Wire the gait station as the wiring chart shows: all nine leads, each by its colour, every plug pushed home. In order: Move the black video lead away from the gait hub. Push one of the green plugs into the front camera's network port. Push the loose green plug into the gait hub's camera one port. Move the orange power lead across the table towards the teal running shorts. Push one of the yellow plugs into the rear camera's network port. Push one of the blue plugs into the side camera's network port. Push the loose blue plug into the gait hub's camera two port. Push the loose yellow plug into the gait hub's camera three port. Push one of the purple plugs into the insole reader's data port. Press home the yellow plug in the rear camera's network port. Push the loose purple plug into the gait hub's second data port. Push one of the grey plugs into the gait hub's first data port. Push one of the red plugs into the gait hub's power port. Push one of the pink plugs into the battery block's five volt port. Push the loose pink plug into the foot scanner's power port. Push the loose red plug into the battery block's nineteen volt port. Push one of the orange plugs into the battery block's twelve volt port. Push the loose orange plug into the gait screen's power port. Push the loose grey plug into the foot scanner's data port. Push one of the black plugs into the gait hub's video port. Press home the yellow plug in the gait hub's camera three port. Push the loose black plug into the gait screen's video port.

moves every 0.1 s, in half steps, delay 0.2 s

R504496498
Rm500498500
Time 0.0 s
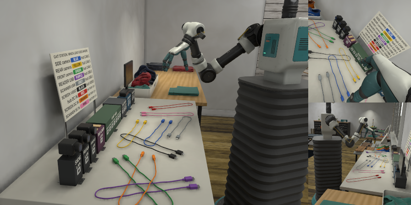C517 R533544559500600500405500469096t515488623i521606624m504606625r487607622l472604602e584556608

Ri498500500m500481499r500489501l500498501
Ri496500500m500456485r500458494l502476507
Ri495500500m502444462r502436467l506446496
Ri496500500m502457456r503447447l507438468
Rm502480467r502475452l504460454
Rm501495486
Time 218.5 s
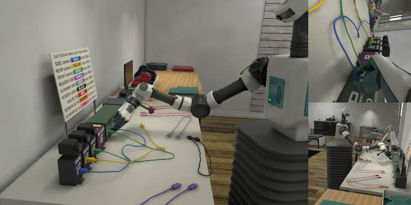C517 R457617532433574501498499400002t517534624i516557626m507545562r490543556l478542551e564587539

R486494504499494502500
R484494504499496502500
R483494506501496503500
R481496505
R481496505502496501500
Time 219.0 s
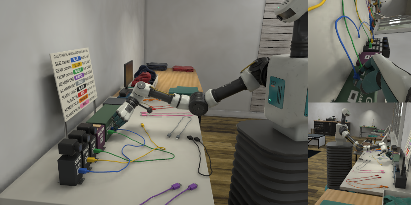C517 R455616533433574497503499400001t518535624i516558626m507545562r490543556l478542551e560582538

R483496506502494501500
R482496508501492503500
hold
hold
Rt500531484i508459477
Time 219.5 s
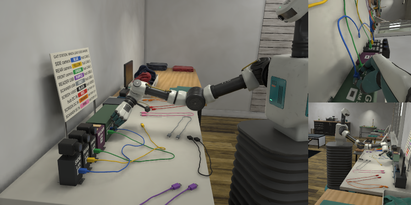C517 R454616533434575494509499400000t519537623i516560626m507545562r490543556l478542551e556576537

hold
hold
R496496500
R509494496
R511494497
R508494498500500500500t501531484i508460478
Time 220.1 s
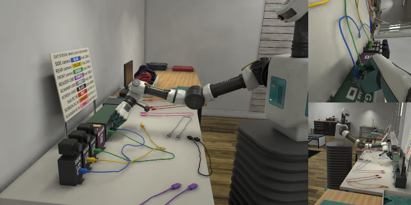C517 R454616533433574493509500400000t520538622i516561626m507545562r490543556l478542551e558579538

R506494497t500524489i506467484
Rt500519492i505472488m500500499r500501499
Rt500514495i504480492
Rt500506498i501491498m499500500r500500499
R505496496t500500499i499501500m500500501r500499500
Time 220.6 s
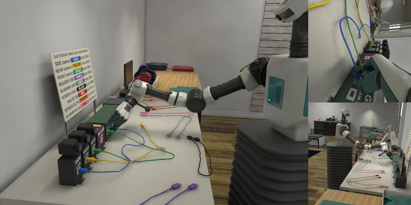C517 R454616533433574494509500400001t519537623i516560626m507545562r490543555l478542551e558580539

R505494496t500499500i499503500
Rt500497499i499505499
R504492498t498493501i499507499m500499504r500499504l500499503
R506488497t497492501i499505499r500499503
R515478497500506500500t497495501i500501499m499499508r500498507l501498506
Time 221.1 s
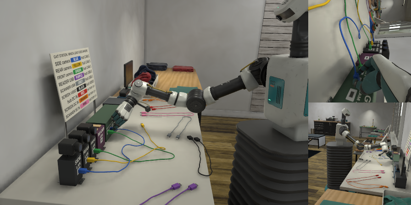C517 R455616533433574494509500400006t519533623i515564626m507545563r490543555l478542551e559580539

R526468499500512500500t498499501i500499500m499500505r500499504l500499503
R538460498501522498500t499501500m500500503
R545456498503532495500i500499500m500500502r500500502l500500502
R550468510504544493500m500500502r500500502
R552482530505554496500m500500502
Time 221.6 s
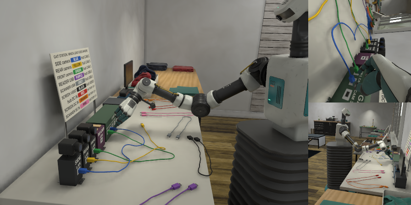C517 R461609533434575502497500400013t515528624i515567626m506544570r490541562l478540556e565587542

R552496546505562499500m500500502r500500502l501500502
R552500555504568500500m500500502r500500502
R547506559503570502500m500500502
R548508562502570504500l500499501
R547512563502570504500
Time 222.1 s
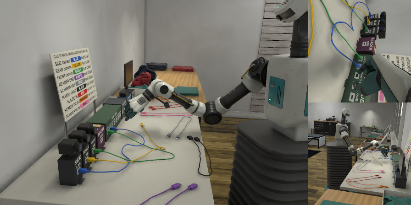C517 R474607545447576537447504416012t515528624i515566625m506543573r490541565l479540559e582599547

R547514566502570504500
R545524562501566505500
R541532553499558506500
R530540533500542504500
R516540509500524500500
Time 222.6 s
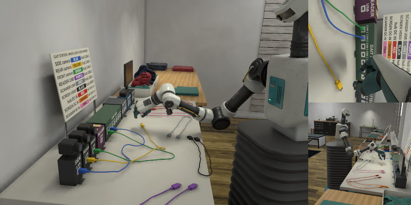C517 R487612563474574562408501461012t515528624i515566625m507543574r490541566l479539560e592605546

R506528497501510498500
hold
R503500499
hold
hold
